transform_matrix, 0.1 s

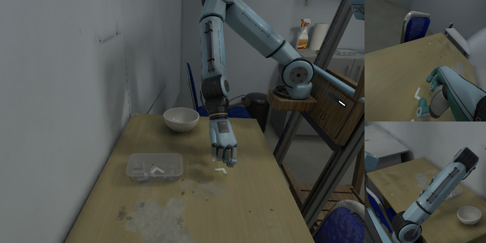R 545 312 40, 0 0 -100, -24 97 0, 28, tips 16 17 106, 16 77 107, 6 43 74, -10 41 66, -22 39 60. Camera 661 990 524, 3 -89 -45, -100 -5 2
matrix: -0.971 -0.239 -0.001 0.545 -0.239 0.971 -0.003 0.312 0.002 -0.003 -1.000 0.040; gripper: 0.028; thumb: 0.016 0.017 0.106; index: 0.016 0.077 0.107; middle: 0.006 0.043 0.074; ring: -0.010 0.041 0.066; little: -0.022 0.039 0.060

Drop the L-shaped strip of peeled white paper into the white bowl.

matrix: -0.971 -0.240 -0.001 0.545 -0.240 0.971 -0.003 0.312 0.001 -0.002 -1.000 0.032; index: 0.016 0.077 0.108; middle: 0.007 0.043 0.075; little: -0.021 0.039 0.059
